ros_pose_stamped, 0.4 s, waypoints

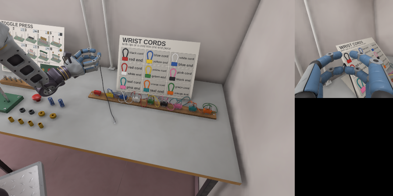R 752 471 235, 94 30 14, 32 -93 -16, 17, tips 19 -11 141, 18 22 144, -18 9 131, -18 -9 131. Camera 601 -259 622, 38 63 -67, 87 -49 3
pose: {position: {x: 0.7523, y: 0.4709, z: 0.2347}, orientation: {x: -0.656, y: -0.048, z: -0.732, w: 0.177}}
gripper: {position: 0.0166}
thumb: {thumb_x: 0.0186, thumb_y: -0.0110, thumb_z: 0.1412}
index: {index_x: 0.0184, index_y: 0.0216, index_z: 0.1444}
middle: {middle_x: -0.0184, middle_y: 0.0092, middle_z: 0.1306}
ring: {ring_x: -0.0184, ring_y: -0.0091, ring_z: 0.1310}

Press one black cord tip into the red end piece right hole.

pose: {position: {x: 0.7465, y: 0.4651, z: 0.1234}, orientation: {x: -0.689, y: -0.097, z: -0.708, w: 0.118}}
gripper: {position: 0.0168}
thumb: {thumb_x: 0.0189, thumb_y: -0.0109, thumb_z: 0.1408}
index: {index_x: 0.0184, index_y: 0.0218, index_z: 0.1445}
middle: {middle_x: -0.0184, middle_y: -0.0205, middle_z: 0.1046}
ring: {ring_x: -0.0184, ring_y: 0.0210, ring_z: 0.1050}
